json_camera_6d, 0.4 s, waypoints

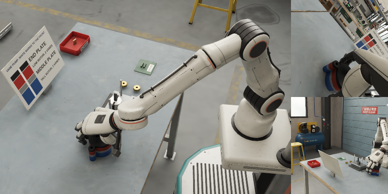R -164 170 1303, 2 53 85, -94 -27 20, 104, tips 22 4 177, 33 129 178, 9 129 178, -14 57 94, -30 56 85. Base. Camera 1097, 4 -69 -72
{"arm": {"position": [-0.164, 0.170, 1.303], "rotation": [-0.336, 0.802, -0.493, -0.941, -0.273, 0.198], "gripper": 0.104, "thumb": [0.022, 0.004, 0.177], "index": [0.033, 0.129, 0.178], "middle": [0.009, 0.129, 0.178], "ring": [-0.014, 0.057, 0.094], "little": [-0.030, 0.056, 0.085]}, "base": [0.000, 0.000, 0.000]}

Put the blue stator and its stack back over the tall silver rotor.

{"arm": {"position": [-0.164, 0.170, 1.303], "rotation": [-0.336, 0.802, -0.494, -0.941, -0.273, 0.198], "gripper": 0.066, "thumb": [0.022, 0.021, 0.177], "index": [0.033, 0.109, 0.178], "middle": [0.009, 0.111, 0.178], "ring": [-0.014, 0.058, 0.093], "little": [-0.030, 0.056, 0.084]}, "base": [0.000, 0.000, 0.000]}
